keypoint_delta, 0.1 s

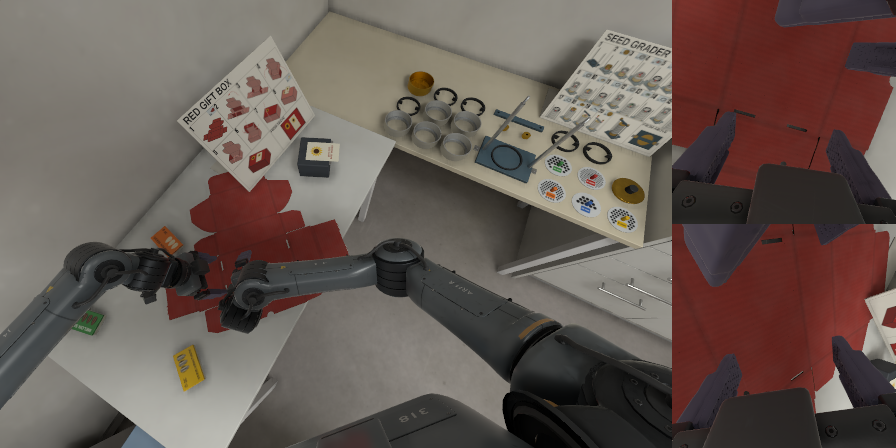R -239 723 138, -20 79 58, -26 -61 74, 94. L -341 717 121, 23 97 11, 44 0 -90, 94. Base. Camera 808, 0 93 36, 100 0 0

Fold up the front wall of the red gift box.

R500521500 L500500500
